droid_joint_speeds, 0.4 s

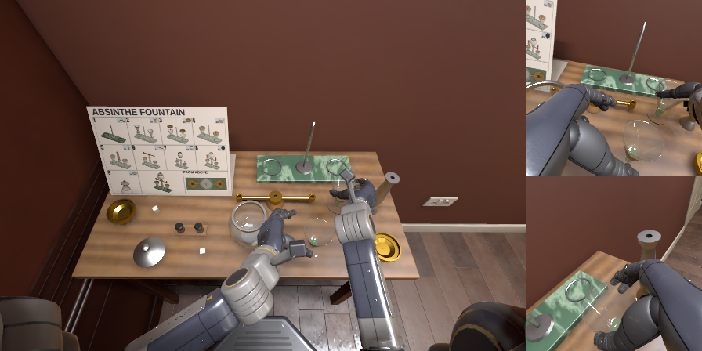R joints 12 -9 -16 106 -35 -51 99, 498 -242 130, 66 24 -71, 34 -94 0, 68, tips 15 7 125, 24 92 126, 6 87 125, -10 42 56, -22 42 51. L joints -61 -11 0 114 -36 -58 104, 344 -87 167, 24 -68 -69, -94 -34 0, 94, tips 15 7 124, 23 -101 126, 6 -102 125, -10 -40 66, -21 -39 60. Torso joints 703. Base. Head 0 54. Camera 105 0 734, 59 0 -81, 0 -100 0

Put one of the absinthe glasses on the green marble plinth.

[-0.04, 0.75, -0.03, -0.42, 0.24, -0.31, -0.09, 0.45, 0.000, 0.000, 0.000, 0.000, 0.000, 0.000, 0.000, 0.000, 0.000, 0.000, 0.000, 0.000, 0.000, 0.000, 0.000, 0.00, 0.00, 0.00, 0.00, 0.00, 0.00, 0.00, 0.02, 0.000, 0.000, 0.000, 0.000, 0.000, 0.000, 0.000, 0.000, 0.000, 0.000, 0.000, 0.000, 0.000, 0.000, 0.000, 0.000, 0.000, 0.000, 0.000, 0.00, 0.00]
